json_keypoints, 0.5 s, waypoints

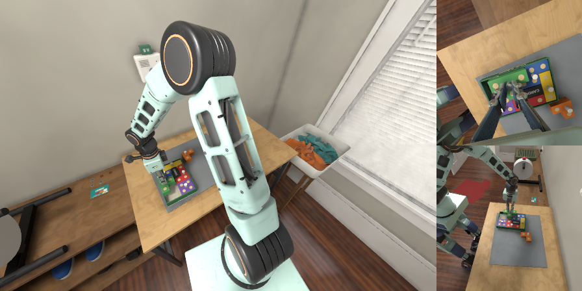R 433 203 105, 0 1 -100, 100 7 0, 14. Base. Camera -5 104 703, 65 -27 -71, -39 -92 0
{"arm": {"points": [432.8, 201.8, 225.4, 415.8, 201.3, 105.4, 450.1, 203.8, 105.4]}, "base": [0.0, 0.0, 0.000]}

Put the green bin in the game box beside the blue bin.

{"arm": {"points": [433.4, 200.3, 222.5, 423.6, 200.8, 102.5, 443.9, 202.2, 102.6]}, "base": [-0.2, 0.1, 0.000]}
